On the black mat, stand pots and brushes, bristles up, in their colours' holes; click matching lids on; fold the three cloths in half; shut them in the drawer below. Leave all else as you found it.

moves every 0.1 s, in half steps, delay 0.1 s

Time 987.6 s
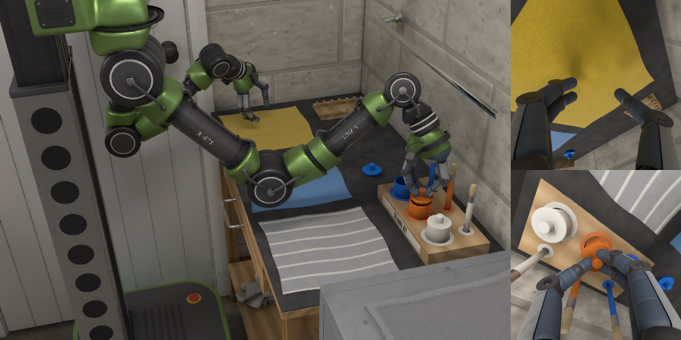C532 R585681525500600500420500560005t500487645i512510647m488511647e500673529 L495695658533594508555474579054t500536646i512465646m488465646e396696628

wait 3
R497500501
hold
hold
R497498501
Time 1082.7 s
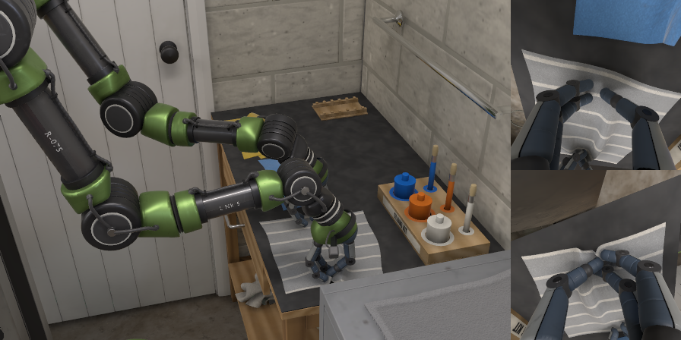C532 R531703484498600500400498502000t500502642i512515643m488498645e430648465 L522702531498600499596502529020t500520644i512483646m488482646e424639552

L499494497500496500500
L499496497500496500500
L499496497500496500500t500503500
L498498499500496500500
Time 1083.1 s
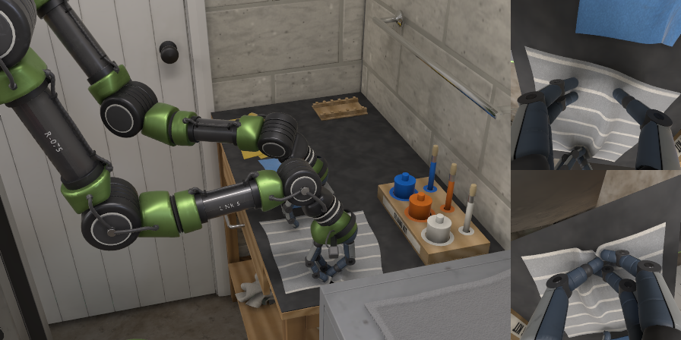C532 R531703484498600500400498502000t500502642i512515643m488498645e430648465 L522701530498600499595502531051t500534645i512467646m488466647e424639552

L498498499500496500500
L498500499500496500500
L499500497500496500500
L499502497500496500500
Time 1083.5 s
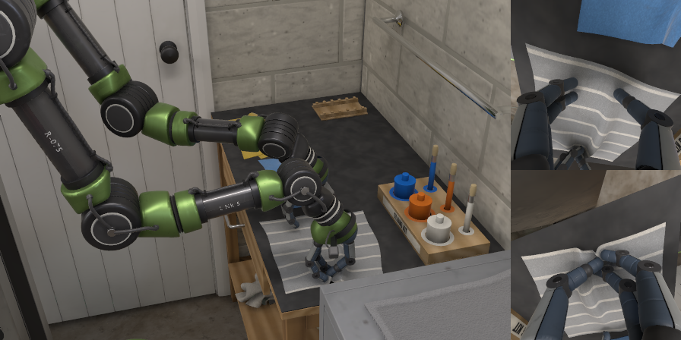C532 R531703485498600500400498502000t500502642i512515643m488498645e430648465 L522701530498600499594502534052t500535645i512466646m488466647e424638551

hold
L498502499500496500500
L498502499
L499502497500496500500
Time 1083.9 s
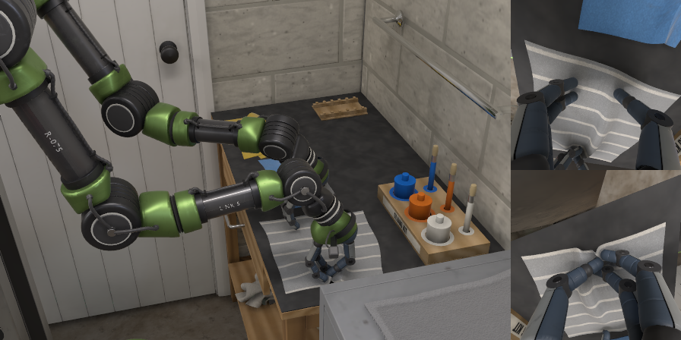C532 R531703485498600500400498502000t500502642i512515643m488498645e430648465 L522701530498600499593502536052t500535645i512466646m488466647e425638551

hold
hold
L498500499501498498500
hold
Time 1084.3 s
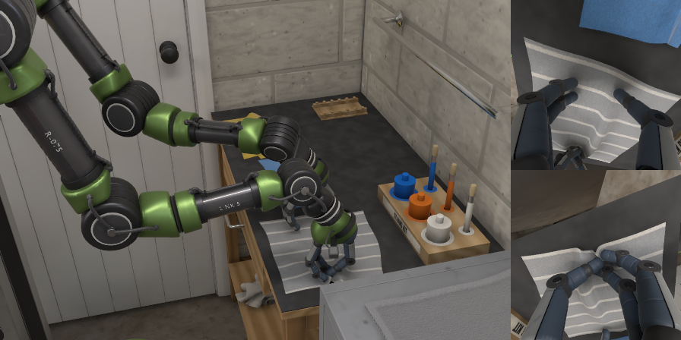C532 R531703484498600500400498502000t500502642i512515643m488498645e430648465 L522702529498600499593502537052t500535645i512466646m488466647e425638551

hold
L497498501500500500500
hold
L497500503
L497504503
L497506503499500502500
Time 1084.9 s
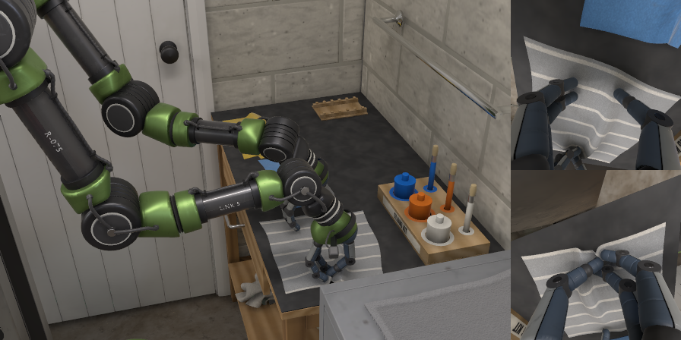C532 R531703484498600500400498502000t500502642i512515643m488498645e430648465 L522702529498600500593502537052t500535645i512466646m488466647e425638551

L497508501
L497508501
L497508501
L497508501
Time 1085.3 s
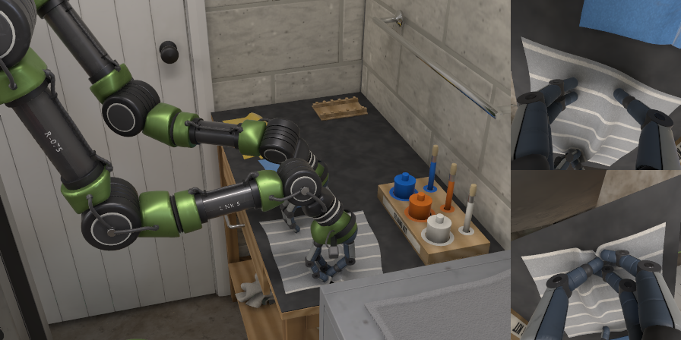C532 R531703485498600500400498502000t500502642i512515643m488498645e430648465 L522703529498600499593502537051t500535645i512466646m488466647e425637551

hold
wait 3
Lt500496500i500505500m500505500
hold
L496506500
